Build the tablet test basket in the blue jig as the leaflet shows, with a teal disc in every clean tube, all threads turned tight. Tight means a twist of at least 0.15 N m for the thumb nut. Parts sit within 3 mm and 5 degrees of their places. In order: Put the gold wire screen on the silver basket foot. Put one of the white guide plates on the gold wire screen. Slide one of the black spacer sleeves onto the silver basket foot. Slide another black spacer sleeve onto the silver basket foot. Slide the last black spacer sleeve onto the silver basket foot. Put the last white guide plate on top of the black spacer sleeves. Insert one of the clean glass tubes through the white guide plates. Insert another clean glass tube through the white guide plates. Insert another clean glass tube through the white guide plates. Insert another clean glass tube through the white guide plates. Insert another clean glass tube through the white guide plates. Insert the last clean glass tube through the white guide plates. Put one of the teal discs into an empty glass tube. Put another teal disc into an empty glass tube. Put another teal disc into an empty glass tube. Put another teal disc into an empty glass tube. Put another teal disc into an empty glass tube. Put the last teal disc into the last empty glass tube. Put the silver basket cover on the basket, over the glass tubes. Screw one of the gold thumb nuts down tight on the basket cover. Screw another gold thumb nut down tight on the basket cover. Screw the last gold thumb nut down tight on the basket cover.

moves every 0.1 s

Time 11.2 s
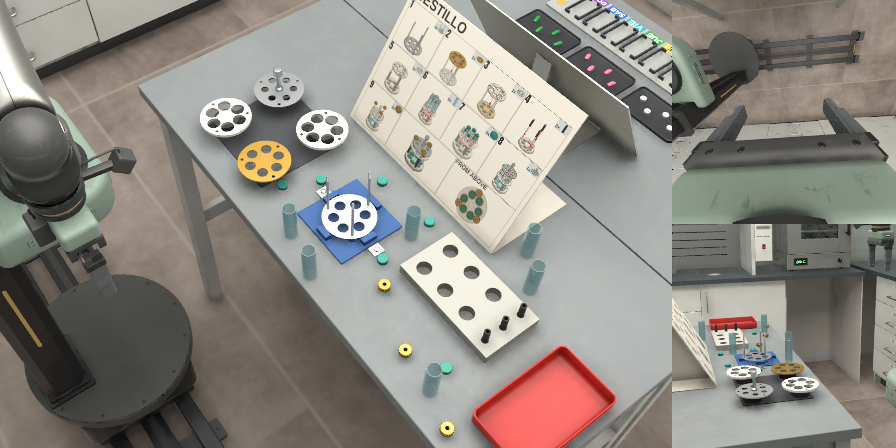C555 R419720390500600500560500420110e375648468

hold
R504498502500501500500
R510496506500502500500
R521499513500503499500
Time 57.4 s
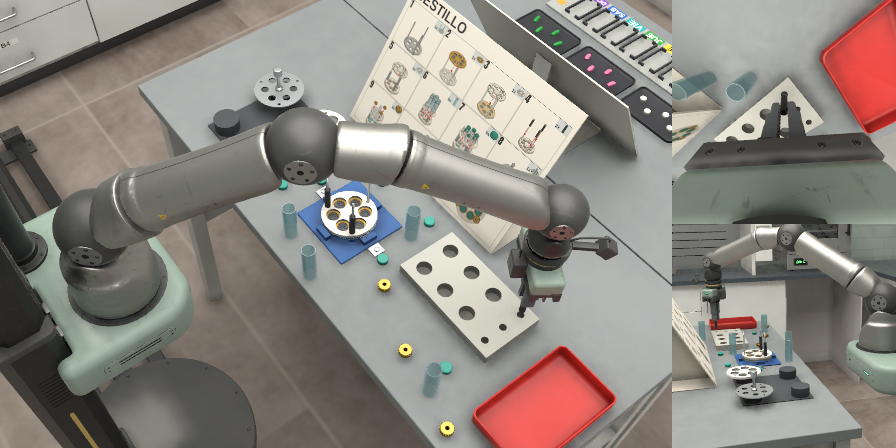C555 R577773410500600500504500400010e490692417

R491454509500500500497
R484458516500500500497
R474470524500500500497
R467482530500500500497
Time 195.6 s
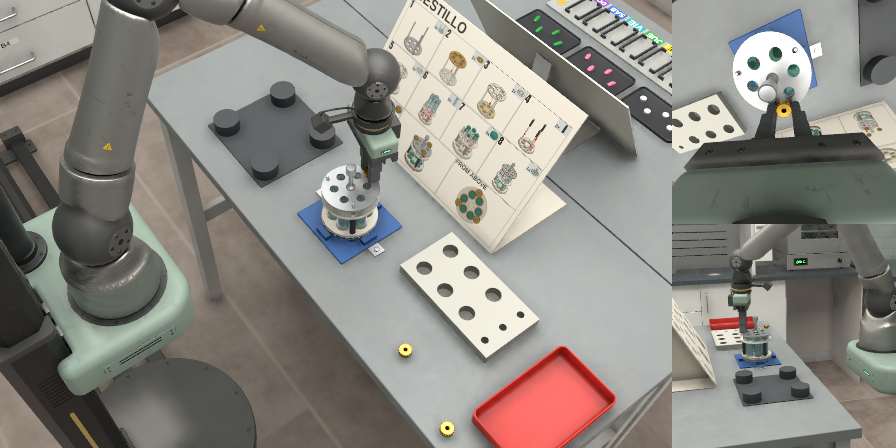C555 R515767468500600500466500594021e439659458

hold
hold
R500500500500484501510
R500500500500467501505
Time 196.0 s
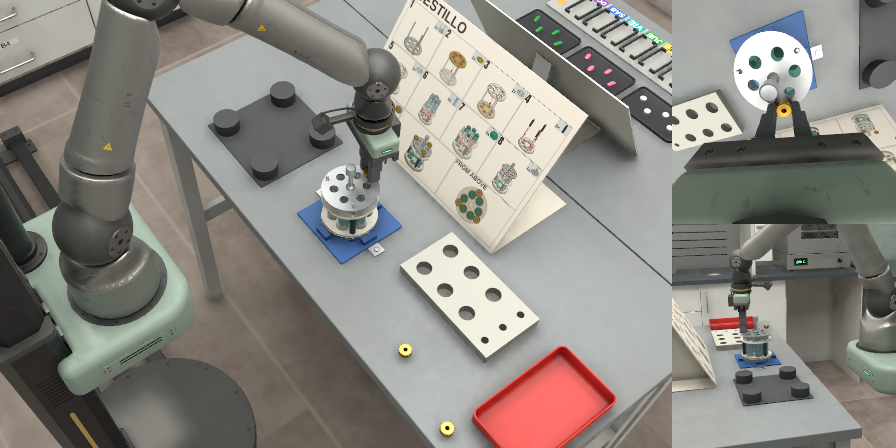C555 R515767468500600500453500588021e439659458

R500500500500455500500
R500500500500449500500
R500500500500447500500
R500500500500446500500
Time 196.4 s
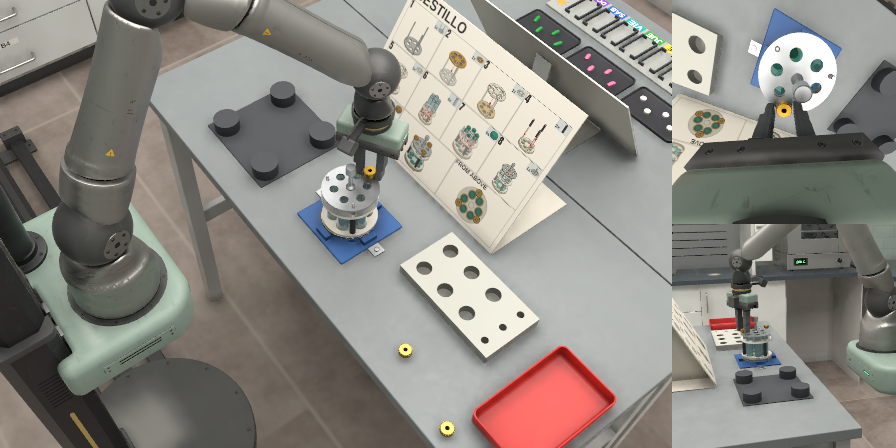C555 R515767468500600500404500529026e441658452

R500500499500446500500
R500500500500446500500
R500500500500446500500
R500500500500446500500
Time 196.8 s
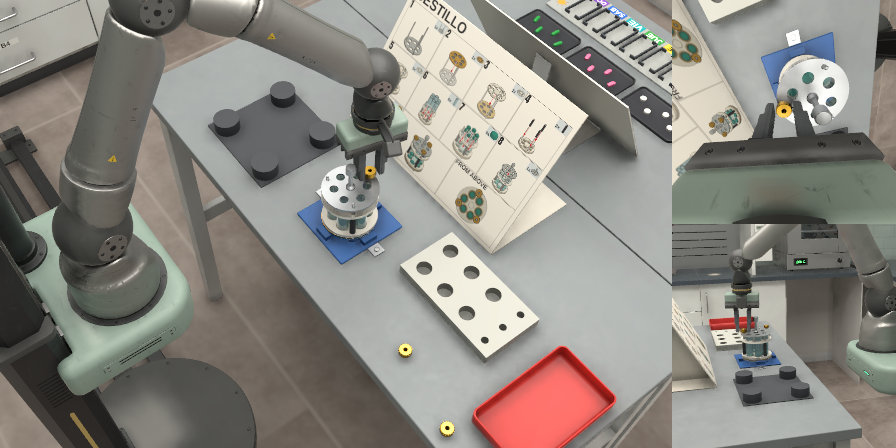C555 R515767468500600500414500449026e443657447

R500499500500446500500
R500499500500446501500
R500500500500446501500
R500501500500447500500
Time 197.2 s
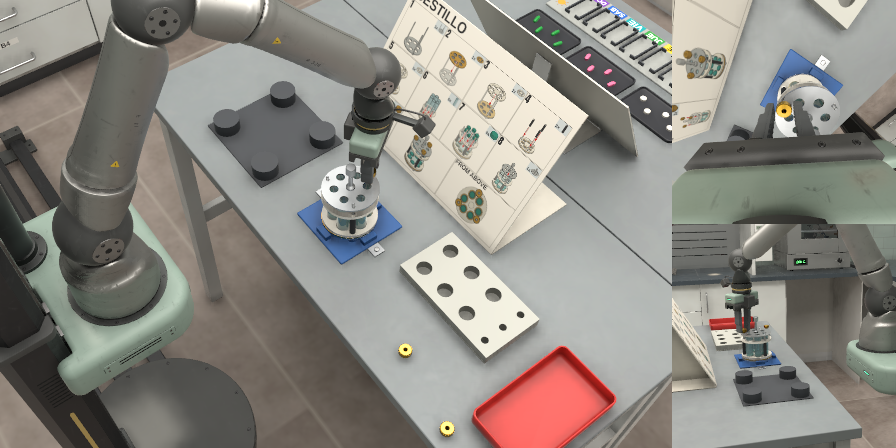C555 R515767468500600500480500402026e445656443

R500500500500446500500
R500500500500446500500
R500500500500446500500
R500500500500446500500
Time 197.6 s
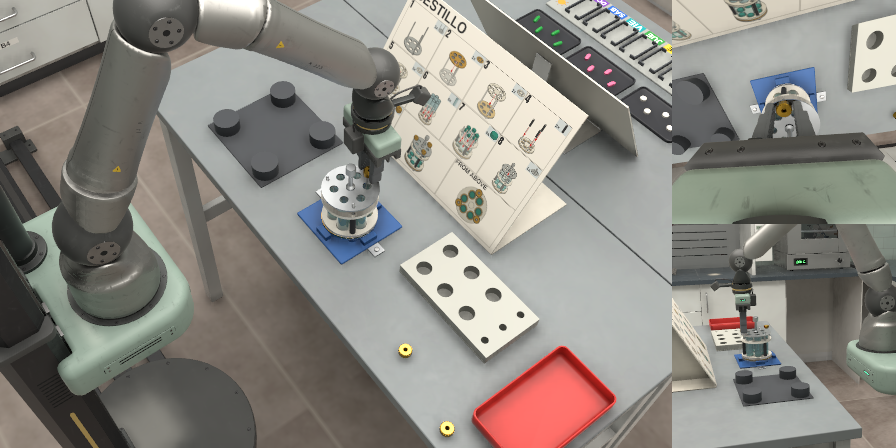C555 R515767468500600500559500419026e446656439

R500500500500446500500
R500500500500446500500
R500500500500446500500
R500500500500447500500
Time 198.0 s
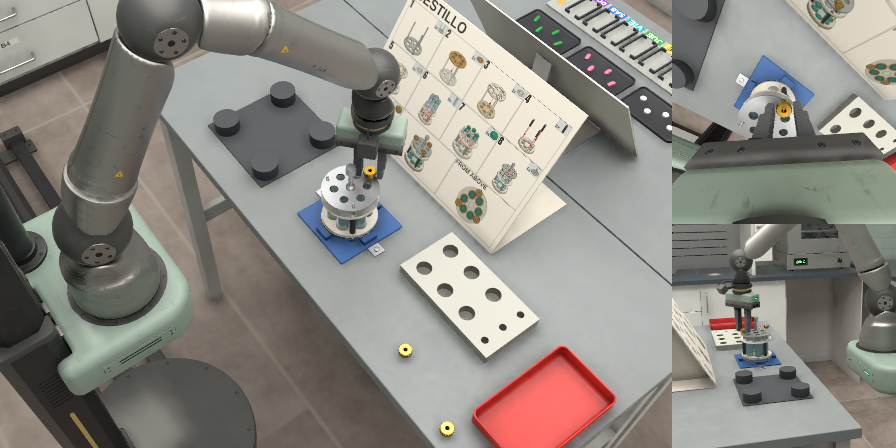C555 R515767468500600500599500490026e448656435

R500500500500446500500
R500500500500447500500
R500500500500453500500
R500500500500465500489
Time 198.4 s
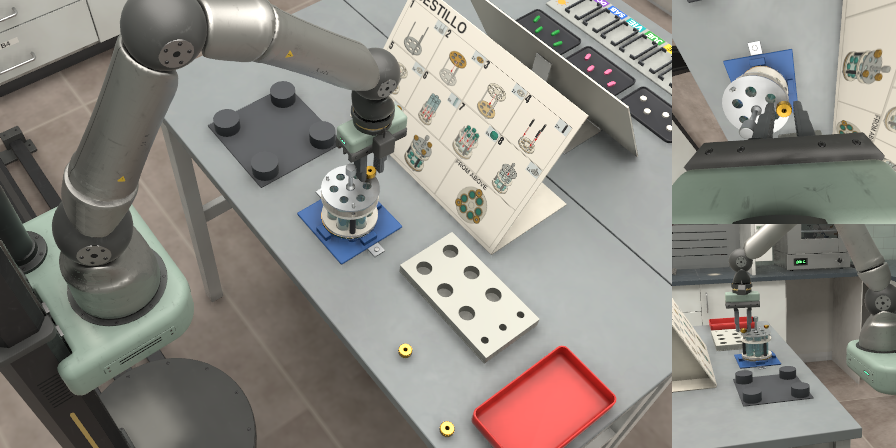C555 R515766468500600500580500560026e450656431

R500500500500494500500
R500500500500525500500
R500500500500543500500
R500500500500551500500
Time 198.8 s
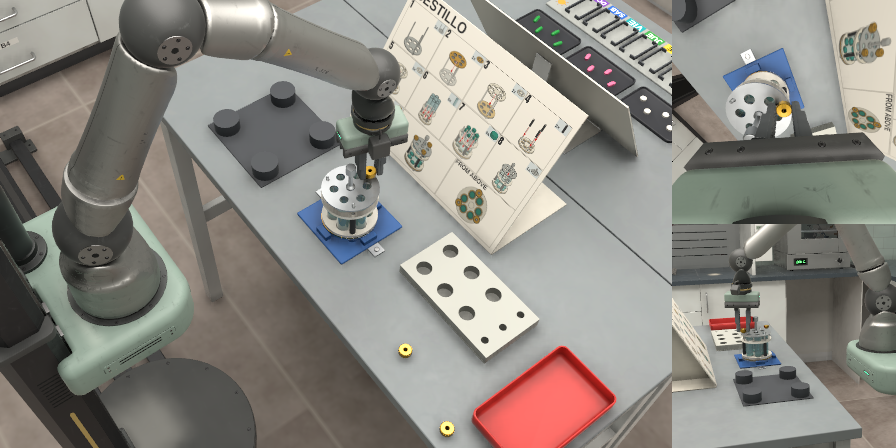C555 R515767468500600500597500524021e449656433

R500500500500554500500
R500500500500554500500
R500500500500554500500
R500500500500554500500
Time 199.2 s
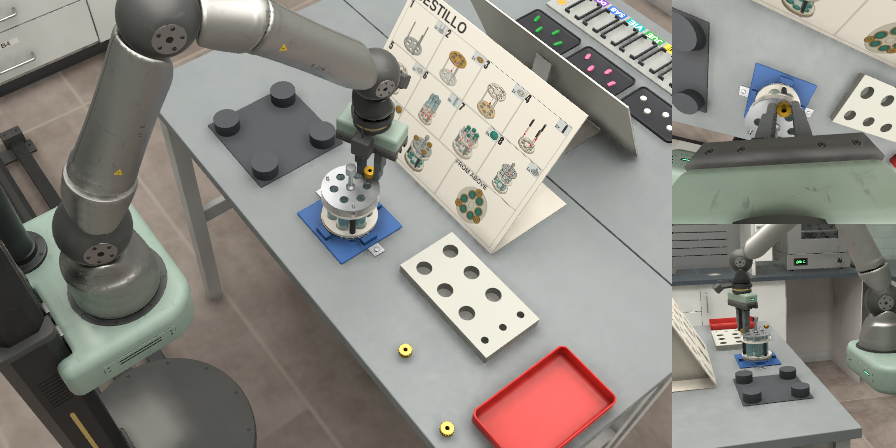C555 R515767468500600500583500444021e447656436

R500500500500554500500
R500500500500554500500
R500500500500554500500
R500500500500554500500
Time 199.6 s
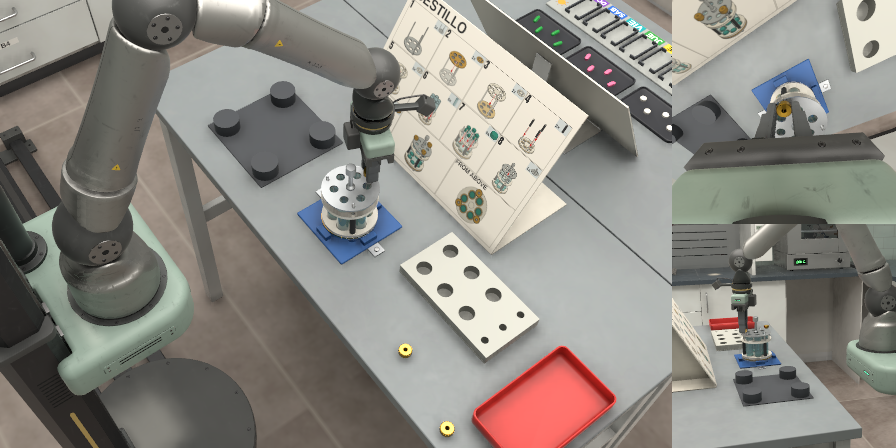C555 R515767468500600500514500401021e446656440

R500500500500554500500
R500500500500554500500
R500500500500554500500
R500500500500554500500
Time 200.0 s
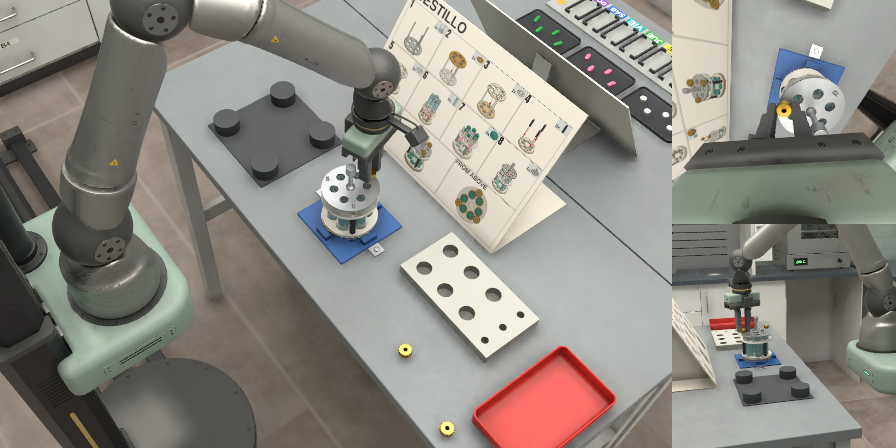C555 R515767468500600500436500423021e444656444

R500500500500554500500
R500500500500554500500
R500500500500554500500
R500500500500554500500
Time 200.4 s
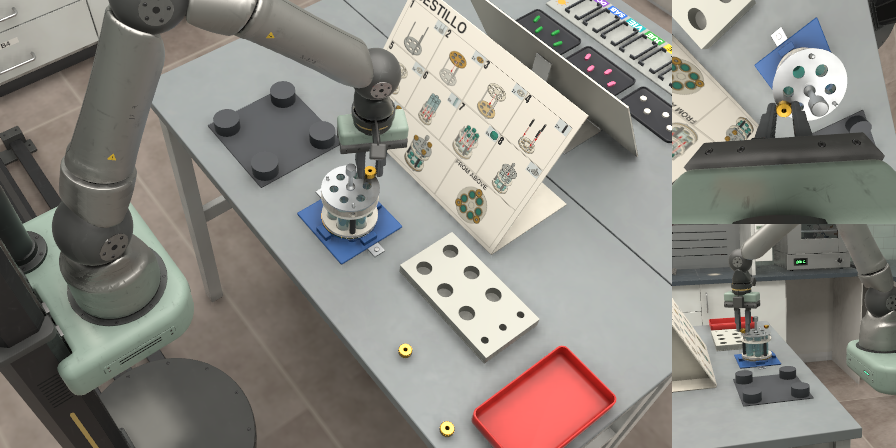C555 R515767468500600500400500495021e442657449

R500500500500554500500
R500500500500554500500
R500500500500554500500
R500500500500553500500
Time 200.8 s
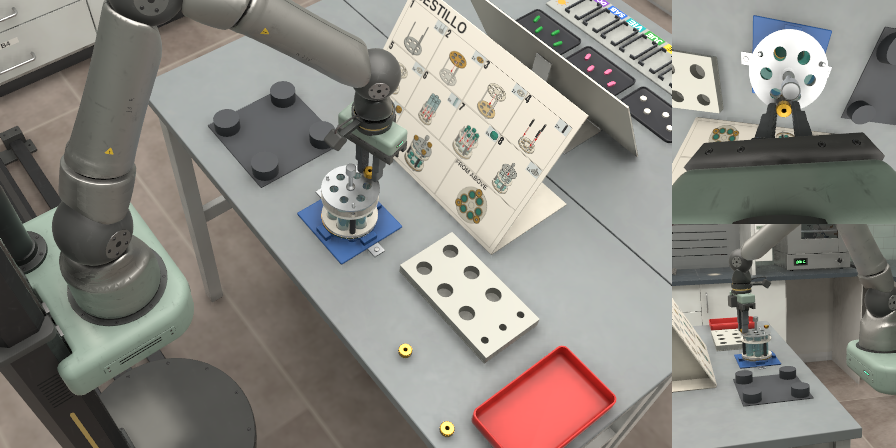C555 R515767468500600501429500571021e440658454

R500500500499547500500
R500500500499538500500
R500500500500522500500
hold
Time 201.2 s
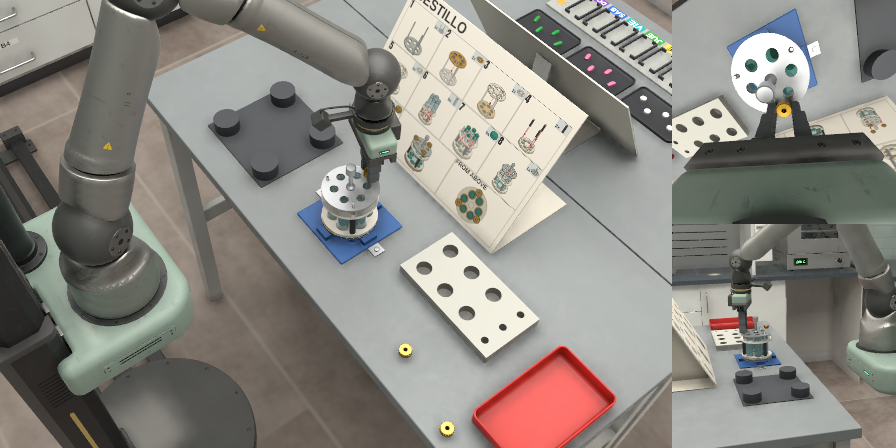C555 R515767468500600500469500595021e439660458

hold
R500500500500484500510
R500500500500466500505
R500500499500455500500
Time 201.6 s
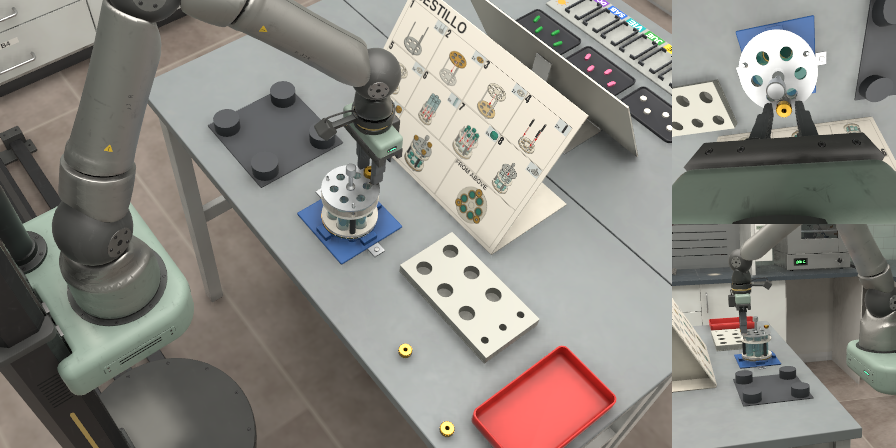C555 R515767468500600500439500579026e440659456

R500499500500449500500
R500499500500447500500
R500500500500446500500
R500500500500446500500
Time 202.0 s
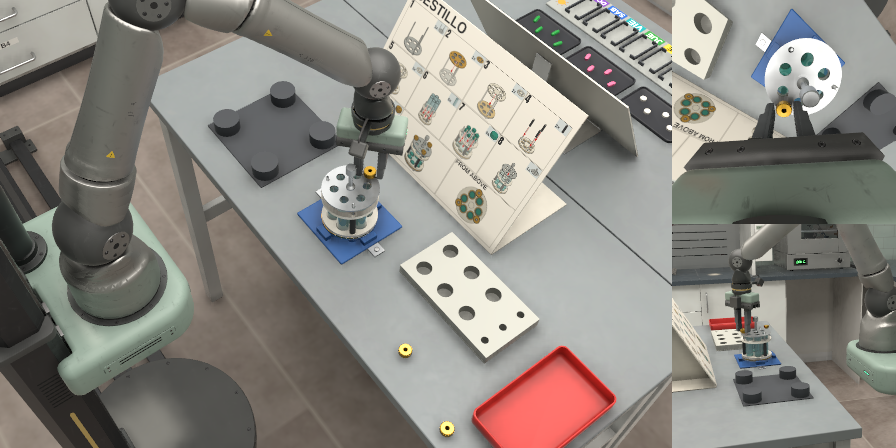C555 R515767468500600500400500509026e442658451

R500500500500446500500
R500500500500446500500
R500500500500446501500
R500500500500447501500
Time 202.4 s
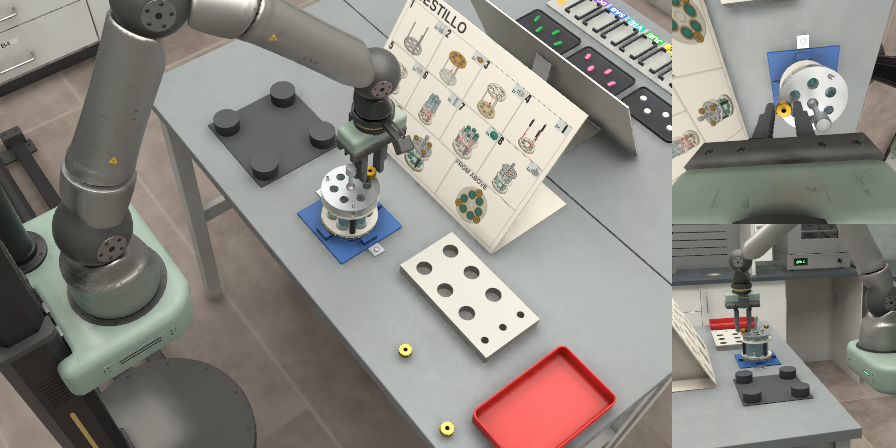C555 R515767468500600500427500432026e444657446

R500500500501447500500
R500500500501446500500
R500500500500446500500
R500500500500446500500
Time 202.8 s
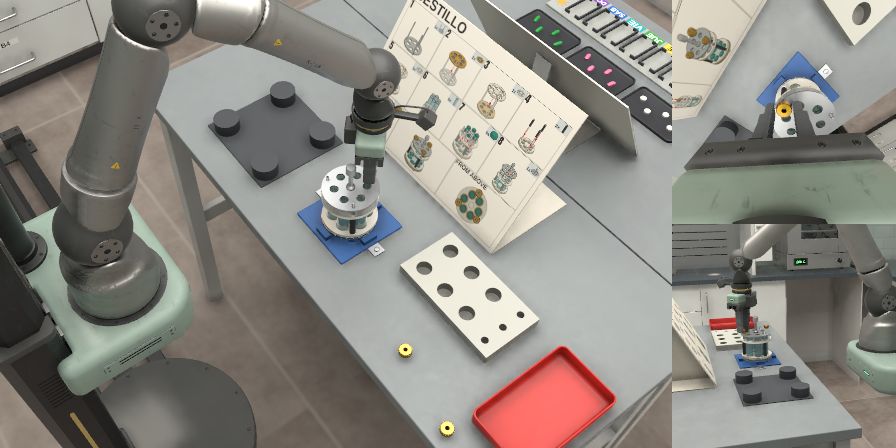C555 R515767468500600500500500400026e445656442

R500500500500446500500
R500500500500446500500
R500500500500446500500
R500500500500446500500
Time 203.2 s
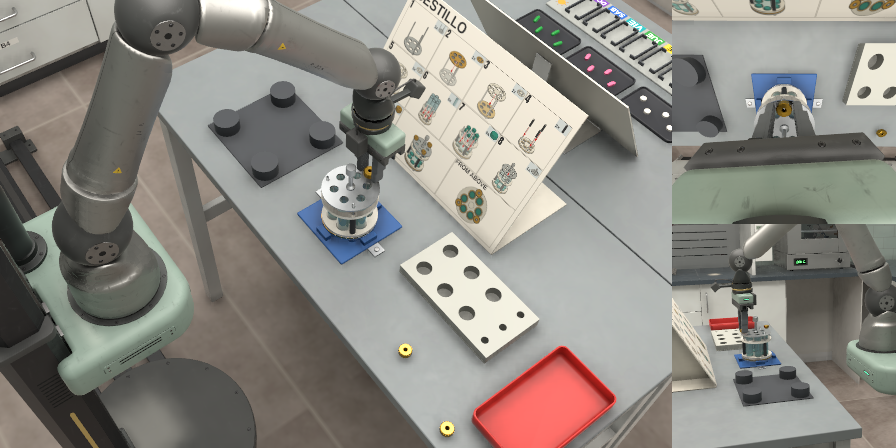C555 R515767468500600500574500433026e447656438

R500500500500446500500
R500500500500446500500
R500500500500446500500
R500500500500446500500
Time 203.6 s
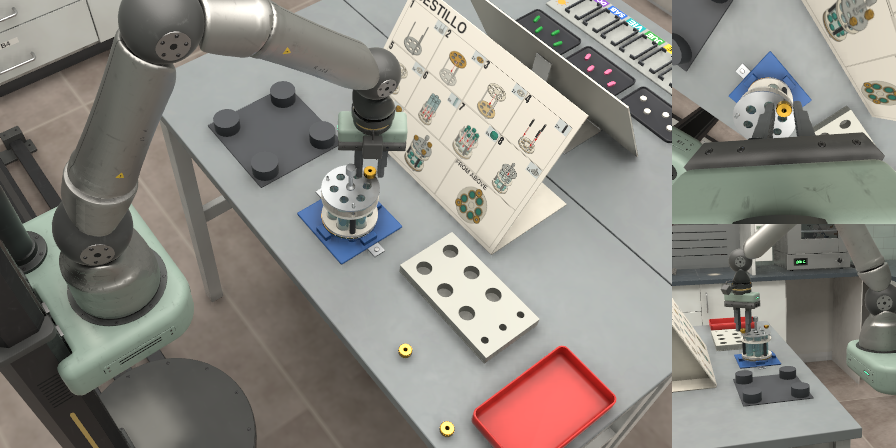C555 R515766468500600500599500511026e449656434

R500500500500447500500
R500501500500453500500
R500501500500465500490
R500500500500495500500
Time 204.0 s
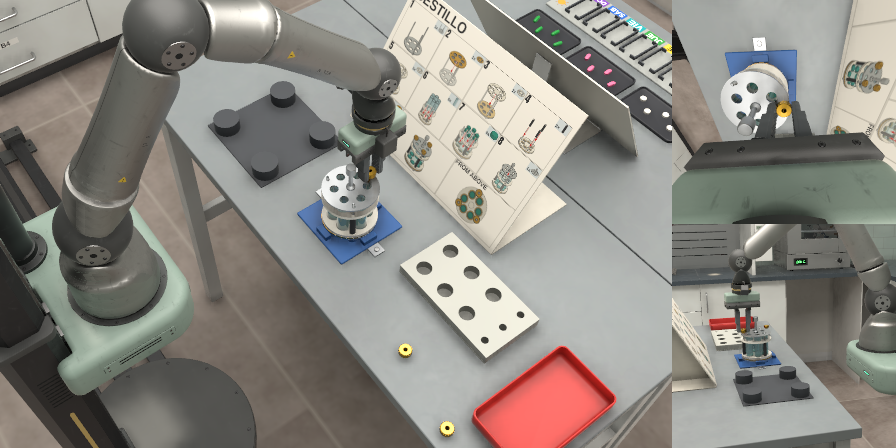C555 R515767468500600500577500564021e450656431

R500499500500525500500
R500499500500543500500
R500499500500551500494
R500499500500554500500
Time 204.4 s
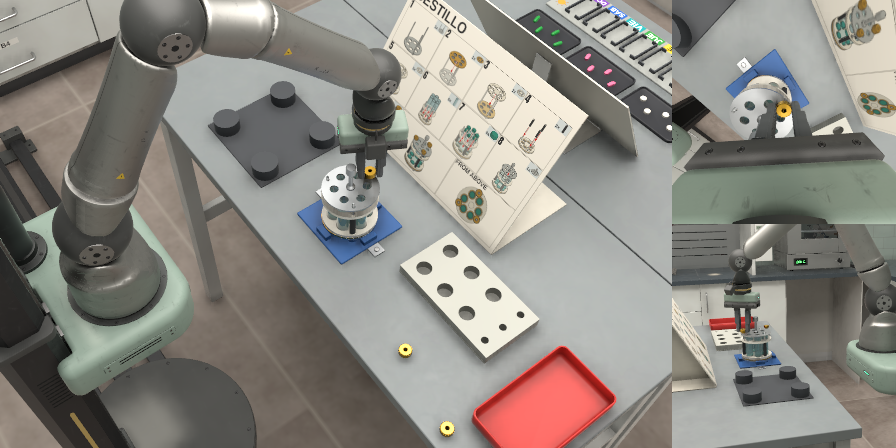C555 R515767468500600500600500503021e449656434

R500499500500554500500
R500499500500554500500
R500499500500554500500
R500499500500554500500
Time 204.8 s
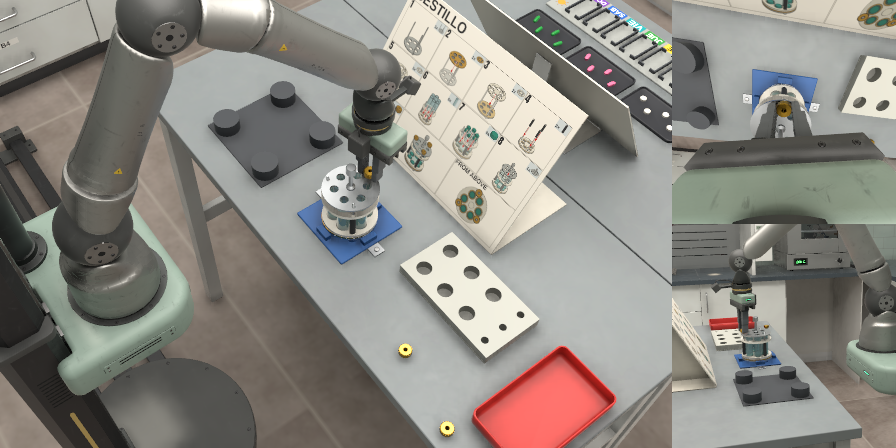C555 R515767468500600500569500428021e447656437

R500499500499554500500
R500499500499553500500
R500499500500554500500
R500499500500554500500
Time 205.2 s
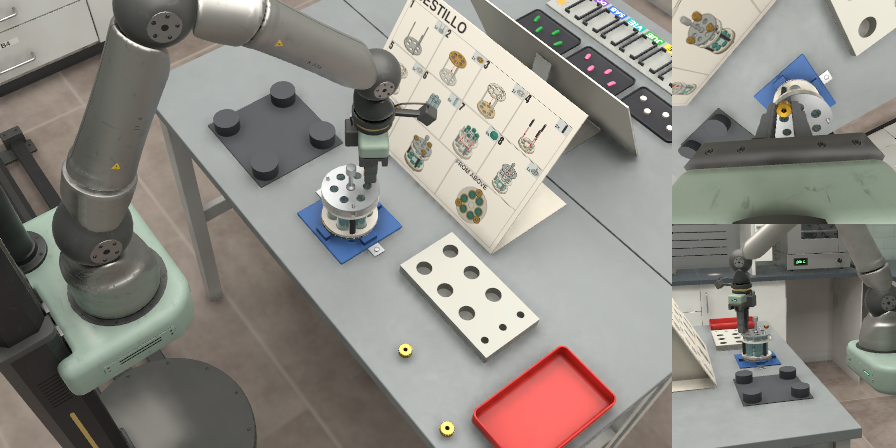C555 R515767468500600500493500400021e446656441

R500499500500554500500
R500499500500554500500
R500499500500554500500
R500499500500554500500
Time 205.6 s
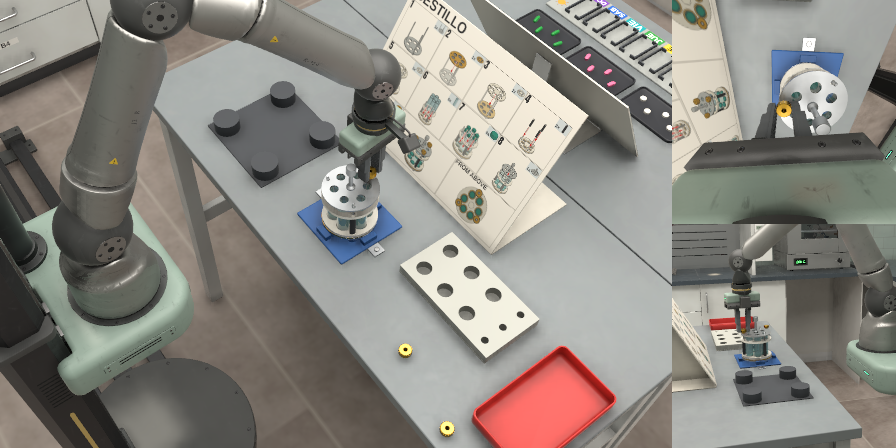C555 R515767468500600501422500438021e444657445

R500499500499554500500
R500499500499554500500
R500499500500554500500
R500499500500554500500
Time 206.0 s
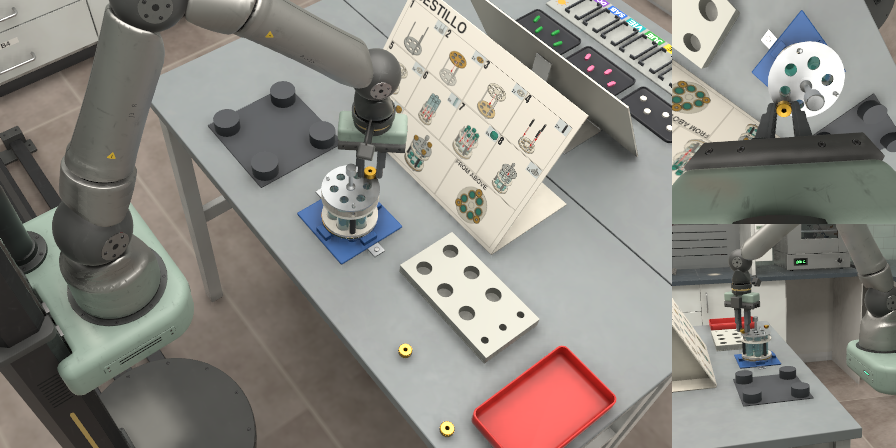C555 R515767468500600500401500517021e442657450

R500499500500553500500
R500499500500553500500
R499499500500553500500
R500499500500548500500
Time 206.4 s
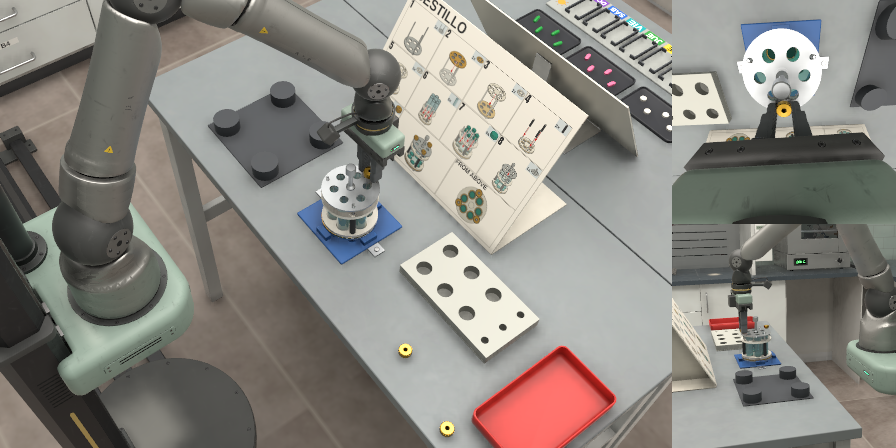C555 R515767468500600501444500583021e440659455

R500499500499538500500
R500499500499522500500
hold
hold
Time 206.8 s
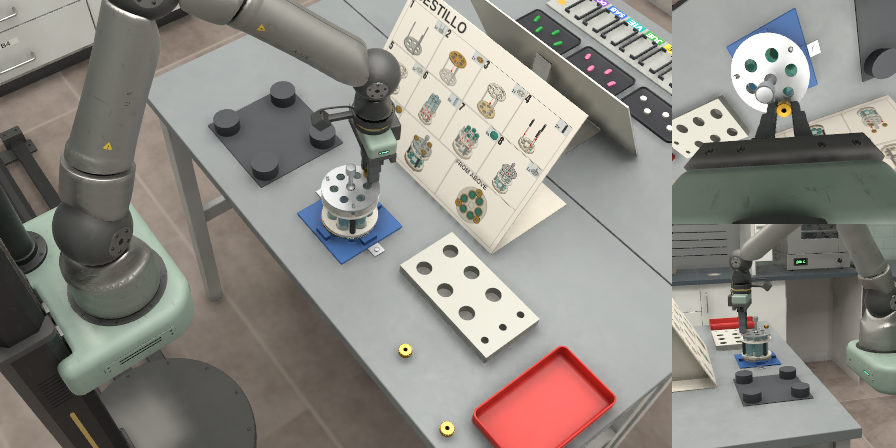C555 R515767468500600500469500595021e439660458

hold
hold
R500499500500500500500
R499498499
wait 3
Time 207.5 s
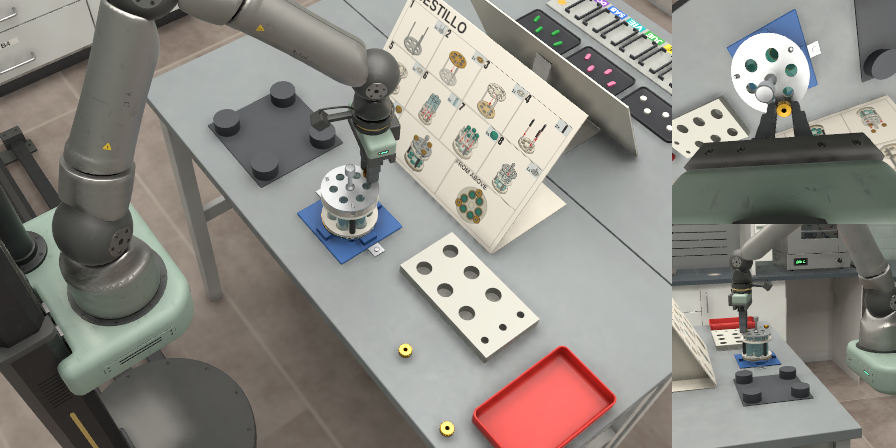C555 R515767468500600500469500595021e439659458

R500499500500484500510
R500499500500466500505
R500499500500455500500
R500500500500449500500
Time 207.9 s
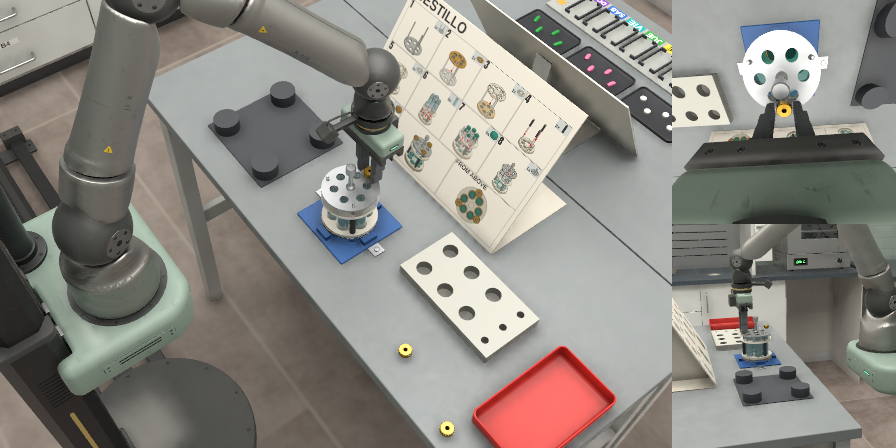C555 R515766468500600500431500572026e440658455

R500500500500447500500
R500500500500446500500
R500500500500447500500
R500500500500446500500
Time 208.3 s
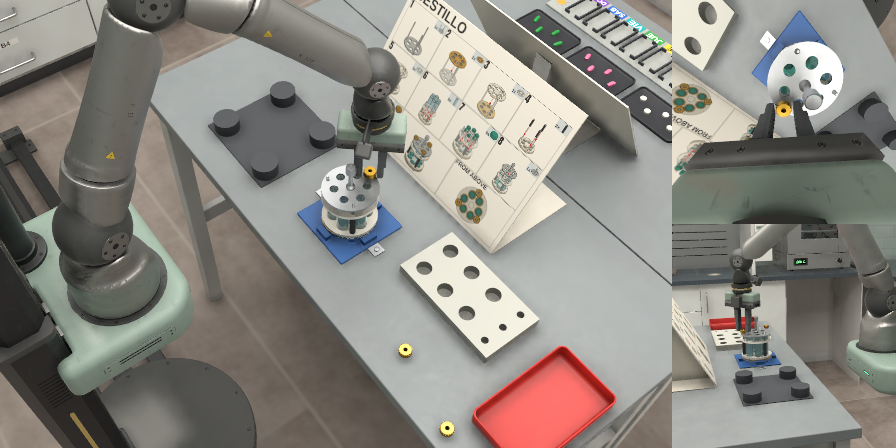C555 R515766468500600500400500499026e442657449

R500500500500446500500
R500500500500447500500
R500500500500446500500
R500500500500445500500
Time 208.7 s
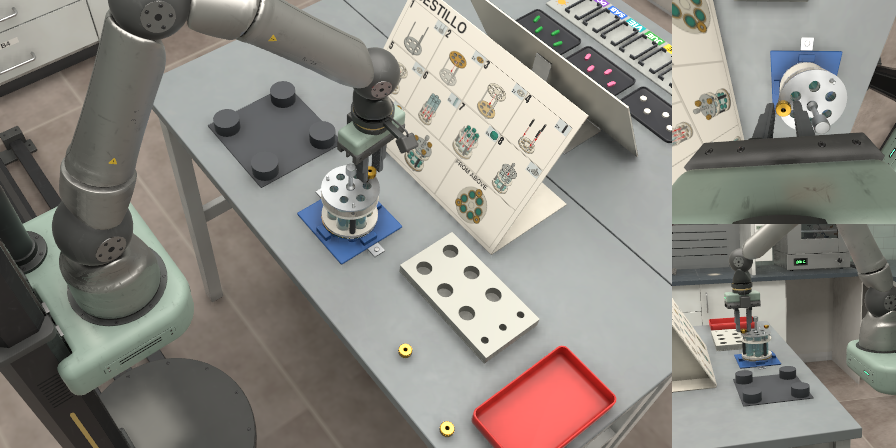C555 R515766468500600500434500425026e444656445

R500500500500446500500
R500500500500447500500
R500500500500446500500
R500500500500446500500
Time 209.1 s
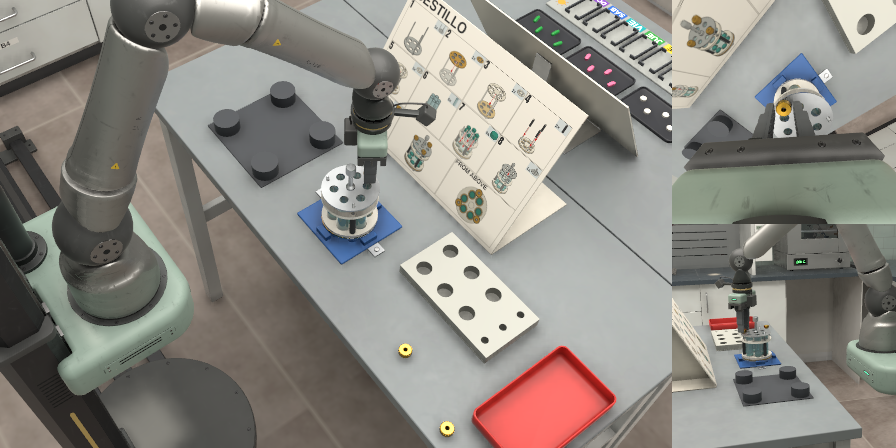C555 R515766468500600500511500401026e445656441

R500500500500446500500
R500500500500446500500
R500500500499446500500
R500500500499446500500
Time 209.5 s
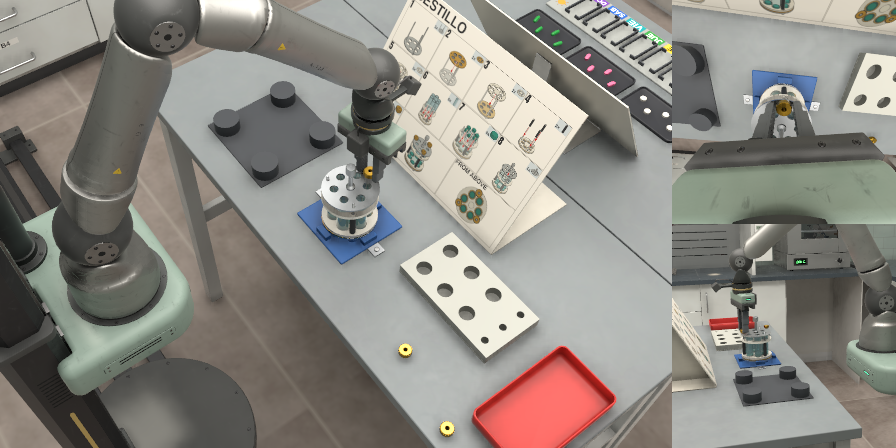C555 R515766468500600500581500442026e447656437

R500500500500446500500
R500500499500446500500
R500500500500446500500
R500500501500448500500
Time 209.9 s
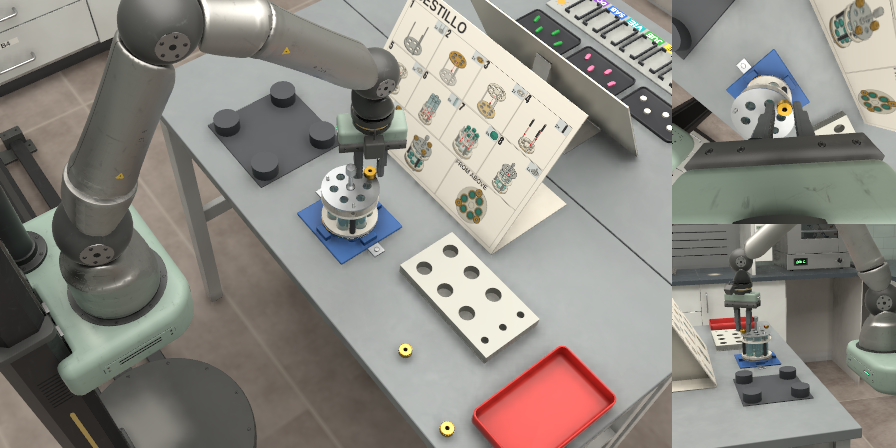C555 R515766468500600500598500521026e449656433

R500500500500453500500
R500500500500464500490
R500500500500494500500
R500500500500525500500
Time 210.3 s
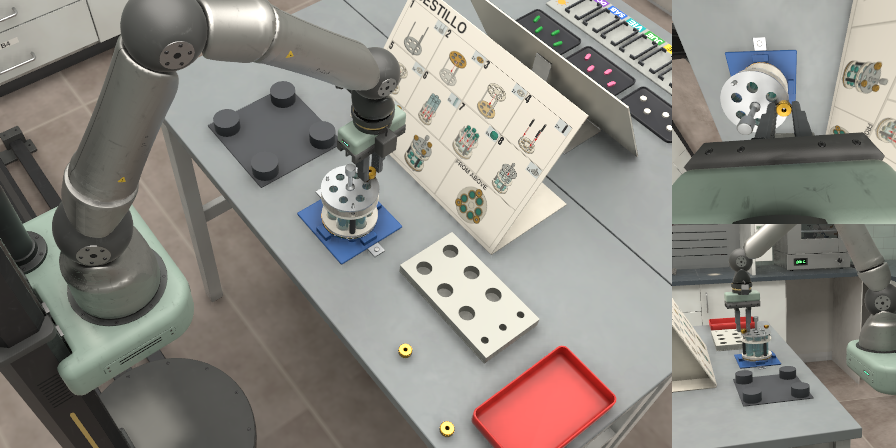C555 R515766468500600500579500562021e450656431

R500500500500543500500
R500500500500551500494
R500500500500554500500
R499500500500554500500
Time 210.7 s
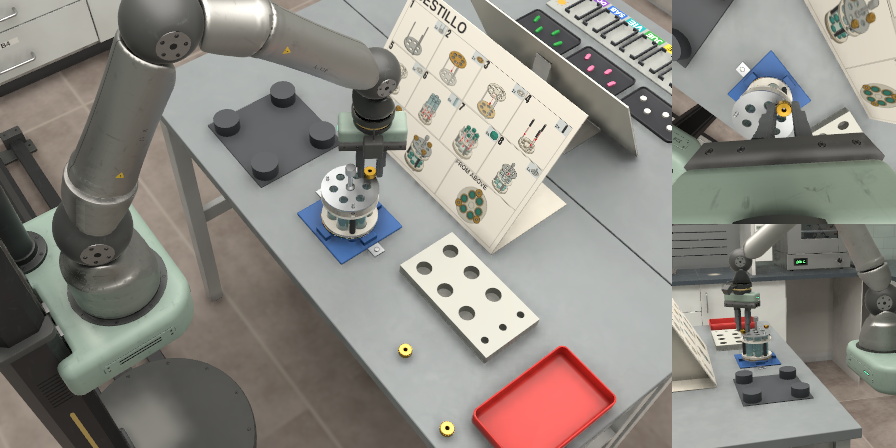C555 R515766468500600500600500493021e448656435

R499500500500554500500
R500500500500554500500
R500500500500554500500
R500500500500554500500
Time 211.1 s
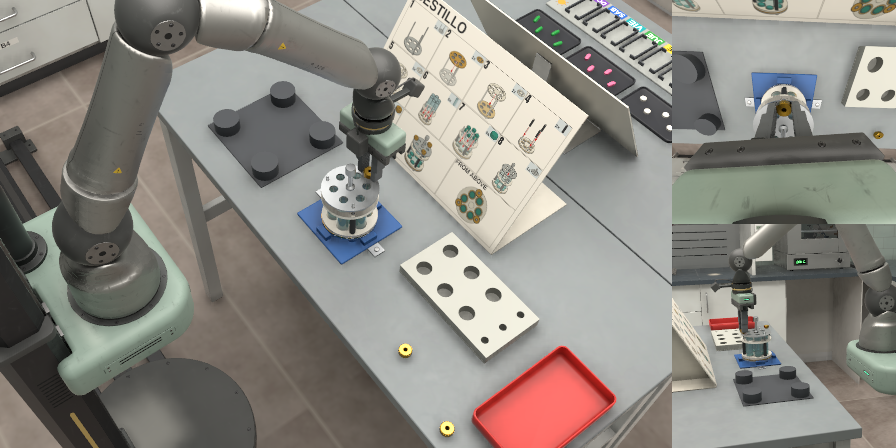C555 R515766468500600500561500421021e447656438

R500500500500554500500
R500500500500554500500
R500500500500554500500
R500500500500554500500
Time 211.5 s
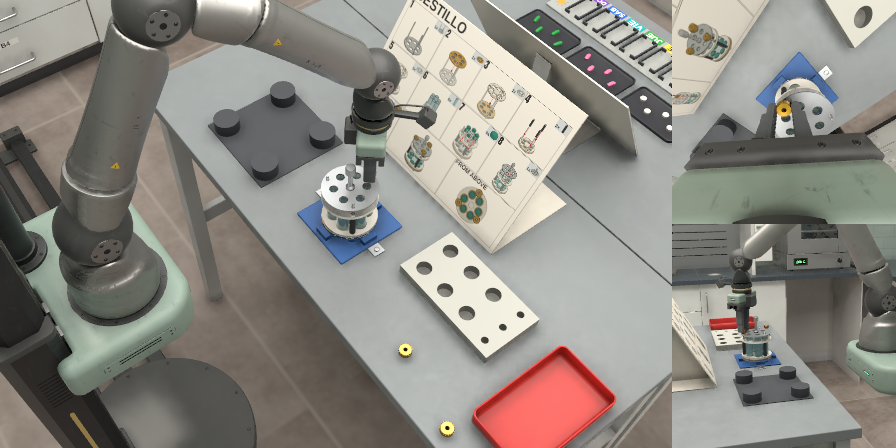C555 R515766468500600500483500401021e445656442

R500499500500554500500
R500499499500554500500
R500499499500554500500
R500499500500554500500
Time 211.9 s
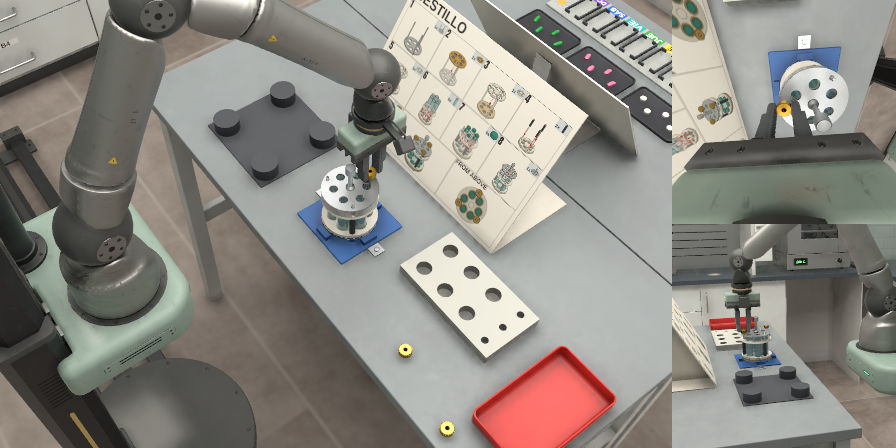C555 R515766468500600500416500446021e443657446

R500500500500554500500
R499499500500554500500
R499499500500554500500
R500500500500554500500
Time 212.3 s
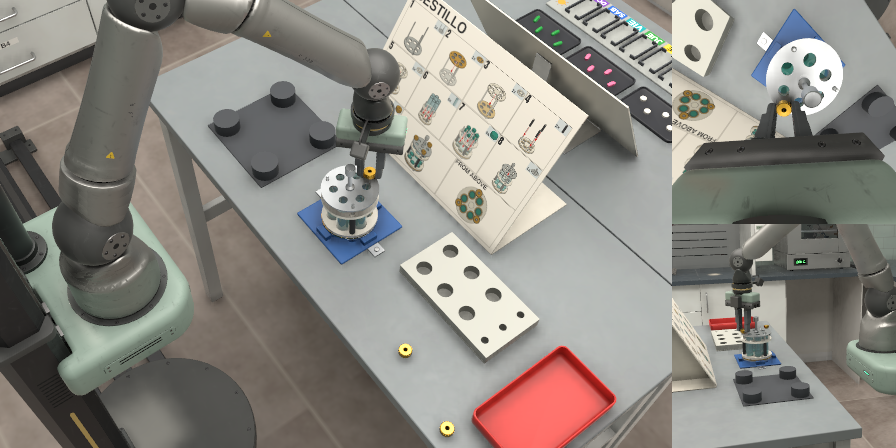C555 R515766468501600501404500526021e441657451

R500500500500554501500
R500499500500553501500
R499499500500547500500
R500500500499538500500
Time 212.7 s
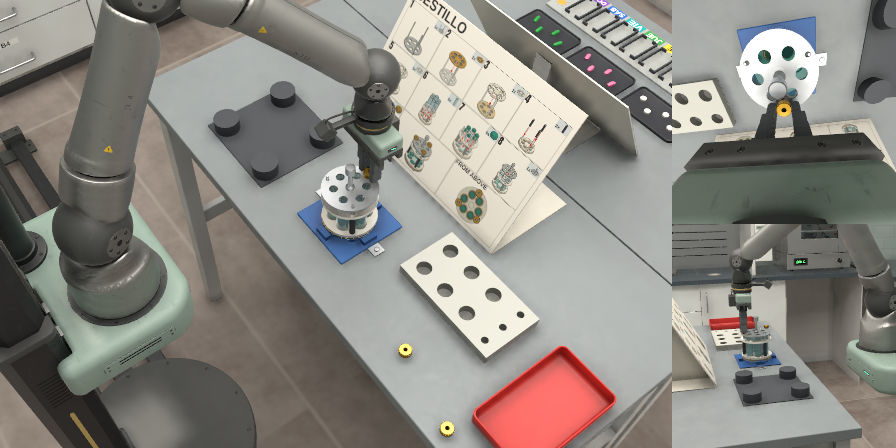C555 R515766468500600501451500587021e439659456

R500500500499522500500
R500499500500507500500
R499499500500501500500
hold
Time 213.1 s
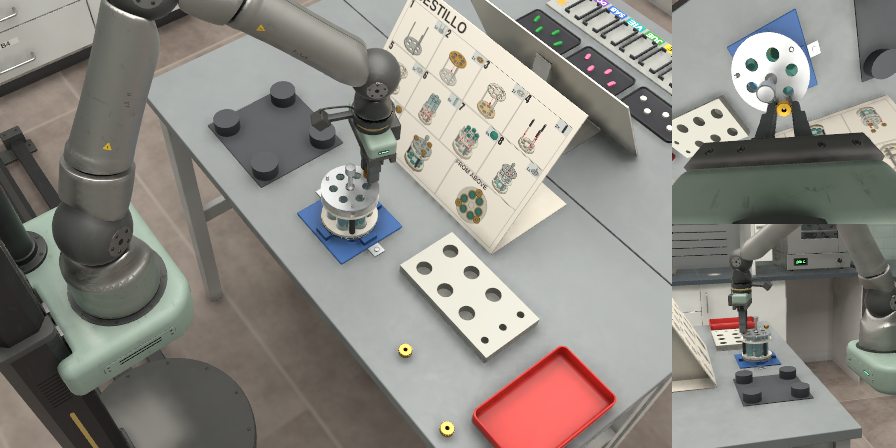C555 R515766468500600500469500595021e439659458

hold
R500499500500484500510
R500500500500467500505
R500500499500456500500
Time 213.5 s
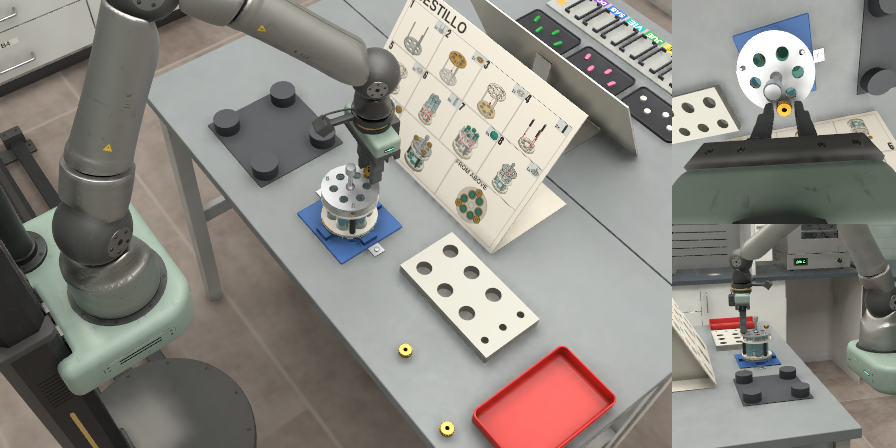C555 R515766468500600500446500584026e439659456

R500500500500449500500
R500500500500446500500
R500500500500446500500
R500499500500446500500
